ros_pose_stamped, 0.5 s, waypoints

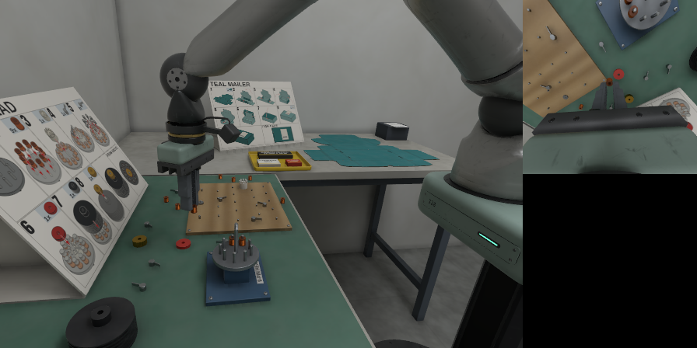R 645 -34 885, 1 0 -100, 46 89 0, 11. Base. Camera 588 476 1133, -14 -93 -35, -99 14 4
pose: {position: {x: 0.6447, y: -0.0338, z: 0.8849}, orientation: {x: 0.237, y: 0.971, z: 0.000, w: 0.004}}
gripper: {position: 0.0110}
base: {forward: 0.0000, left: 0.0000, turn_left: 0.000}

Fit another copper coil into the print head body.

pose: {position: {x: 0.5944, y: 0.0517, z: 0.8953}, orientation: {x: 0.327, y: 0.945, z: -0.002, w: 0.000}}
gripper: {position: 0.0079}
base: {forward: -0.0001, left: -0.0001, turn_left: 0.000}
